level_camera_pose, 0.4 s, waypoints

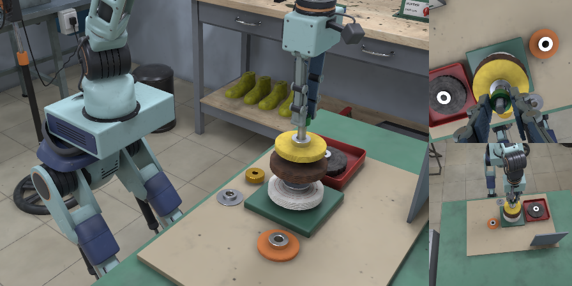R 162 401 759, 0 100 0, -63 0 -78, 27. Base. Camera 630, 0 53 85, 100 0 0
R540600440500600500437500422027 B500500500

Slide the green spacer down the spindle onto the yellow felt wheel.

R540608440501600500437500422001 B500501500
